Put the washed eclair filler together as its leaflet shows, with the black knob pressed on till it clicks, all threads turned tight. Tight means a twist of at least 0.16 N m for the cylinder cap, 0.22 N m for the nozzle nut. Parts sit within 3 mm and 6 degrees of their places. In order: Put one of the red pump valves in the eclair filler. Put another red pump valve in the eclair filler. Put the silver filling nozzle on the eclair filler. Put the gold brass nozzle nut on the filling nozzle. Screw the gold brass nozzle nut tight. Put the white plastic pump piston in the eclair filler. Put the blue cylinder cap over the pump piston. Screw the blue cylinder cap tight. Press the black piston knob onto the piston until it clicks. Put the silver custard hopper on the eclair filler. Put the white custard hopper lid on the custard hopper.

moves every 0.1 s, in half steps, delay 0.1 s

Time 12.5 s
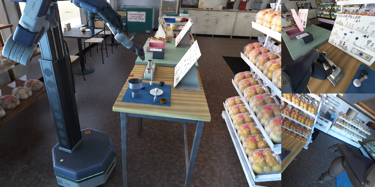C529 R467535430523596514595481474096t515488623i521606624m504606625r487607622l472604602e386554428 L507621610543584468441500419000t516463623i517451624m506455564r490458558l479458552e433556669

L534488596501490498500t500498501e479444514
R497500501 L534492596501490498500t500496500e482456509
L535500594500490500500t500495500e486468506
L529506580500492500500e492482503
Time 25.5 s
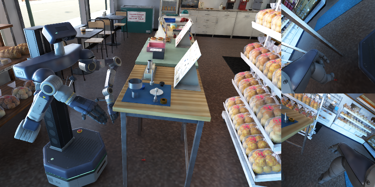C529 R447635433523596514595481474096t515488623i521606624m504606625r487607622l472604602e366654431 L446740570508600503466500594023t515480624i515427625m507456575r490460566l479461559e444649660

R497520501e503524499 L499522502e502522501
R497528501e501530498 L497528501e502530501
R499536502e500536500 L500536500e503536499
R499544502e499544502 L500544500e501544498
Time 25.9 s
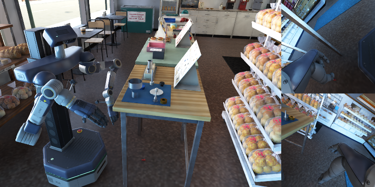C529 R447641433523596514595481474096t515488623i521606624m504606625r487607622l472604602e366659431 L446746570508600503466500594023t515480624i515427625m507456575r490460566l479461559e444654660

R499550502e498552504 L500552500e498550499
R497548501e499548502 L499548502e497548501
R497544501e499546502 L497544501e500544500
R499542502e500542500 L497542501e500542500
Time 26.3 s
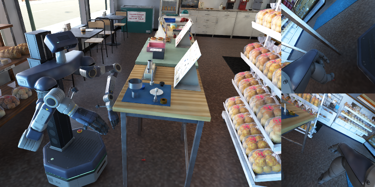C529 R447652433523596514595481474096t515488623i521606624m504606625r487607622l472604602e365669432 L446757570508600503466500594023t515480624i515427625m507456575r490460566l479461559e444664660

R499540502e500540500 L500540500e500542500
R497536501e503540499 L500538500e502538501
R497538501e503540499 L500540500e503538499
R500538500e500540500 L499538502e503538499
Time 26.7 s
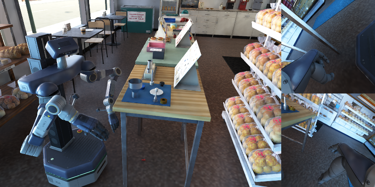C529 R447660433523596514595481474096t515488623i521606624m504606625r487607622l472604602e365678432 L446766570508600503466500594023t515480624i515427625m507456575r490460566l479461559e444673660

R500540500e500542500 L497540501e500540500
R499540502e500540500 L498540499e500540500
R499538502e500540500 L500540500e500540500
R497536501e500538500 L500538500e500538500
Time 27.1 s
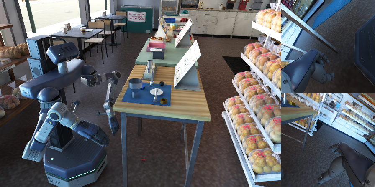C529 R447670433523596514595481474096t515488623i521606624m504606625r487607622l472604602e365687432 L446775570508600503466500594023t515480624i515427625m507456575r490460566l479461559e444682660

R497532501e503536499 L499534502e502534501
R499536502e501538498 L499536502e502536501
R499542502e500542500 L500542500e503542499
R499544502e500544500 L500544500e501544498
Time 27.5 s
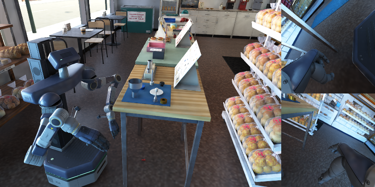C529 R447678433523596514595481474096t515488623i521606624m504606625r487607622l472604602e365695432 L446783570508600503466500594023t515480624i515427625m507456575r490460566l479461559e444690660

R497542501e502544501 L500542500e500542500
R498540499e502542501 L499540502e500542500
R500538500e500540500 L500540500e500540500
R499536502e500536500 L500536500e503536499
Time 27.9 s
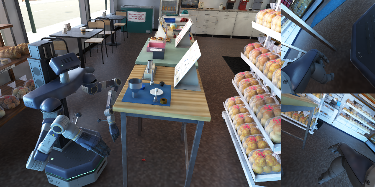C529 R447687433523596514595481474096t515488623i521606624m504606625r487607622l472604602e365705432 L446792570508600503466500594023t515480624i515427625m507456575r490460566l479461559e444700660

R499536502e500538500 L498538499e501538498
R499536502e500538500 L499538502e500538500
R499536502e500538500 L499536502e500538500
R497536501e500538500 L500536500e502536501
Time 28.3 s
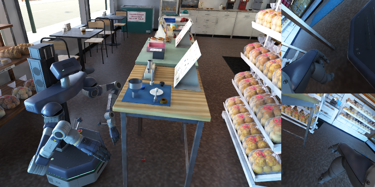C529 R447695433523596514595481474096t515488623i521606624m504606625r487607622l472604602e365713432 L446801570508600503466500594023t515480624i515427625m507456575r490460566l479461559e444708660

R498536499e502538501 L500536500e503536499
R500534500e503536499 L500536500e503536499
R499530502e504534497 L500532500e503534499
R499524502e502526496 L498524499e504526500
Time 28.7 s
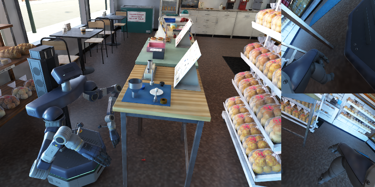C529 R447703433523596514595481474096t515488623i521606624m504606625r487607622l472604602e366721432 L446809570508600503466500594023t515480624i515427625m507456575r490460566l479461559e444716660

R499516502e501518498 L498514499e503516499
L500506500e500508500
Le500502500
L499502502
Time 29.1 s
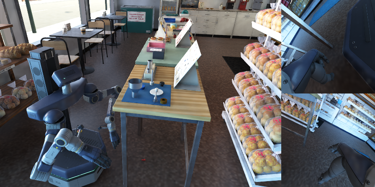C529 R447706433523596514595481474096t515488623i521606624m504606625r487607622l472604602e366725431 L446811570508600503466500594023t515480624i515427625m507456575r490460566l479461559e444720660

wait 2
L517516506501504494500
L537532512502508487500
L554548517505510482500
L567558519507512479500
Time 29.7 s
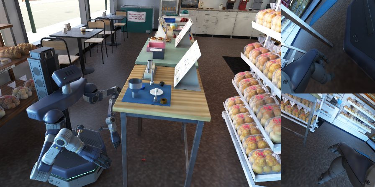C529 R447706433523596514595481474096t515488623i521606624m504606625r487607622l472604602e366725431 L450815571512599504468500595023t515480624i515427625m507456575r490460566l479461559e444722660

L576562519507514474500
L580564519507516472500
L583564518506516471500
L584562516504516471500
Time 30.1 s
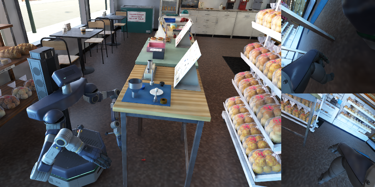C529 R447706433523596514595481474096t515488623i521606624m504606625r487607622l472604602e366725431 L467828575530595507478500598023t515480624i515427625m507456575r490460566l479461559e442730658

L585560514504516471500
L588558512504518471500
L590558508503518468500
L588556507501518467500
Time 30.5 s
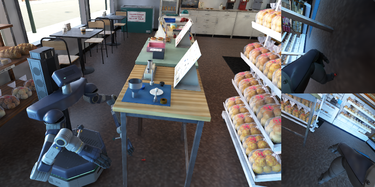C529 R447706433523596514595481474096t515488623i521606624m504606625r487607622l472604602e366725431 L487841578551586504491500600023t515480624i515427625m507456575r490460566l479461559e433746654

L580552505500516469500
L570546504500514473500
L548534502499510479500
L531522500498508486500
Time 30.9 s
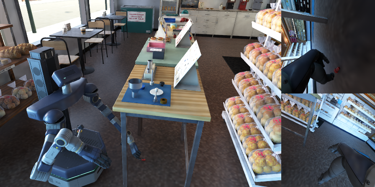C529 R447706433523596514595481474096t515488623i521606624m504606625r487607622l472604602e366725431 L505852579569573497504500600023t515480624i515427625m507456575r490460566l479461559e420767637

L516510499
hold
hold
hold
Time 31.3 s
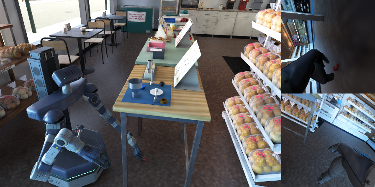C529 R447706433523596514595481474096t515488623i521606624m504606625r487607622l472604602e366725431 L509855579573568494508500600023t515480624i515427625m507456575r490460566l479461559e421770630

hold
L501498498
hold
L501498498
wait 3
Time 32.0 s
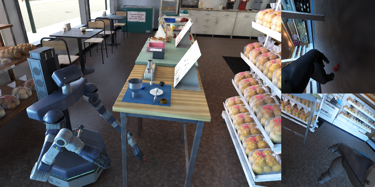C529 R447706433523596514595481474096t515488623i521606624m504606625r487607622l472604602e366725431 L509855578573568495507500600023t515480624i515427625m507456575r490460566l479461559e421770630

L499512502501500498500
L498524504
L498528504
L499526502
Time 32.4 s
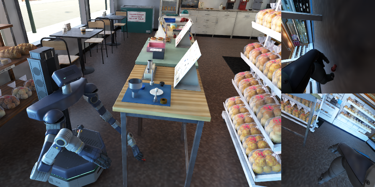C529 R447706433523596514595481474096t515488623i521606624m504606625r487607622l472604602e366725431 L509858579573568495507500600023t515480624i515427625m507456575r490460566l479461559e422771628

L498522499
L498516499
L500508500
L500502500
